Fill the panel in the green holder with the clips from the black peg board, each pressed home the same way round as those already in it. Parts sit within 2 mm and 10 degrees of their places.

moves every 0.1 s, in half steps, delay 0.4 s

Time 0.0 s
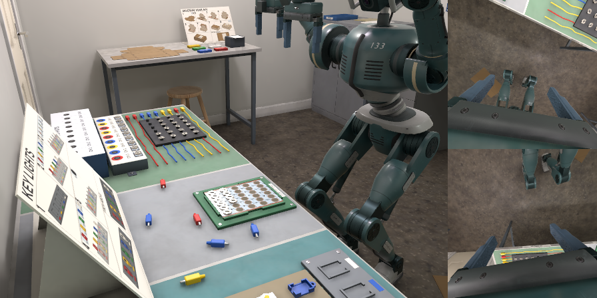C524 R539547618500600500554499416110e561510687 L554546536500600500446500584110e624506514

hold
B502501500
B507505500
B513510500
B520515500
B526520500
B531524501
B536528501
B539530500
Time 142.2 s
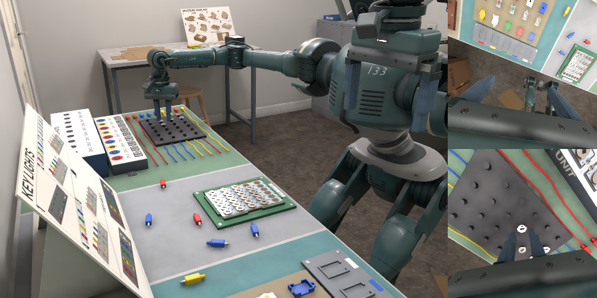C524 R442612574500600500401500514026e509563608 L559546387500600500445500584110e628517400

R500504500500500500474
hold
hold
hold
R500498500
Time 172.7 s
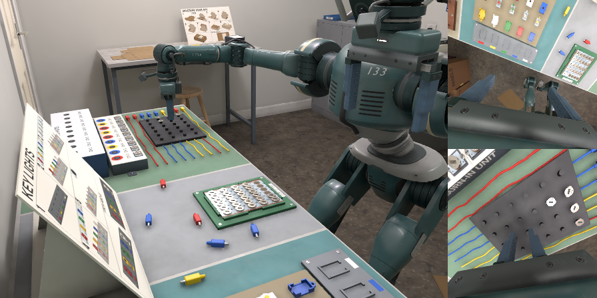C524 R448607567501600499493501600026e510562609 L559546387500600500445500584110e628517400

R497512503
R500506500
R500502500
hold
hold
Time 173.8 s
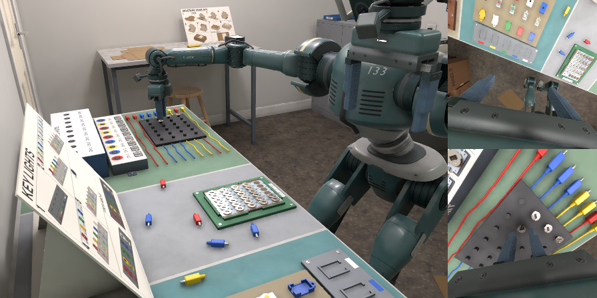C524 R439613581500600500515500599026e509562608 L559546387500600500445500584110e628517400

hold
R500500500500500500500
hold
R500498500
R500490500
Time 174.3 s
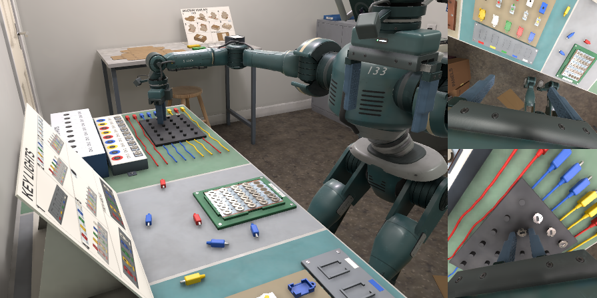C524 R439616581500600500514500599022e509563608 L559546387500600500445500584110e628517400

R501480499
R509474486500494500500
R519470471500488500500
R536470447500480500500
R550472422500472500500
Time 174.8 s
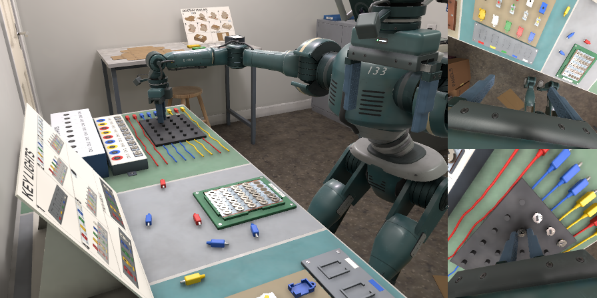C524 R439615581500600500514500599020e509562608 L559546387500600500445500584110e628517400

R559478406500466500500
R565486400499466499500
R570494396499466499500
R570498396499466499500e481490474
R568500397499464499500
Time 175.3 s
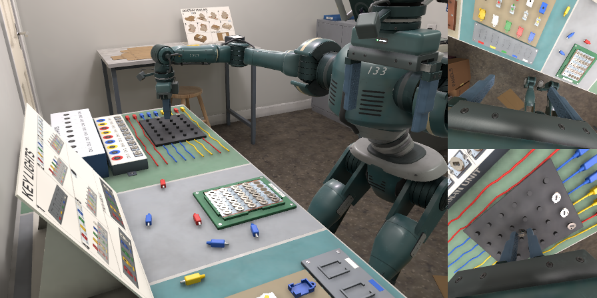C524 R448607567499600501495499600020e510561609 L559546387500600500445500584110e628517400

R567500396499464499500
R567502399499466499500
R568500397500466500500
R568500397500466500500
R567500399499466499500e467488427
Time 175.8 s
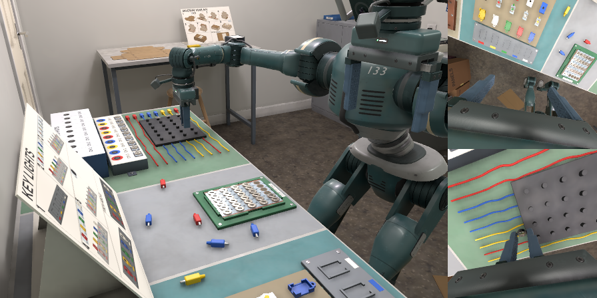C524 R469605536500600500459500591020e504560602 L559546387500600500445500584110e628517400

R568500397499466499500
R567500396500466500500
R567502396500464500500
R568500397499464499500
R568500397499466499500e493488394
